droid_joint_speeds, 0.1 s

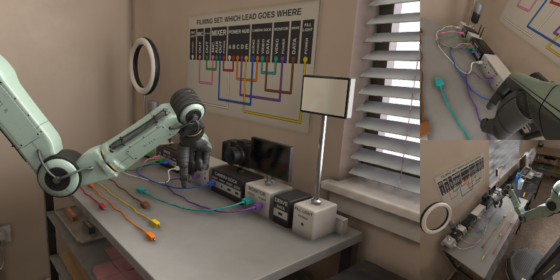R joints 22 27 99 39 -110 -48, 614 -73 875, -7 6 -100, 68 73 0, 11, tips 19 34 149, 21 77 150, 8 52 89, -13 48 80. Torso joints 565. Base. Camera 209 -1006 1217, 44 87 -22, 89 -45 3

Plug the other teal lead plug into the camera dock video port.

[-0.02, -0.17, 0.22, 0.03, 0.04, 0.78, 0.90, 0.000, 0.000, 0.000, 0.000, 0.000, 0.000, 0.000, 0.000, 0.000, 0.000, 0.000, 0.000, 0.000, 0.000, 0.000, 0.00]
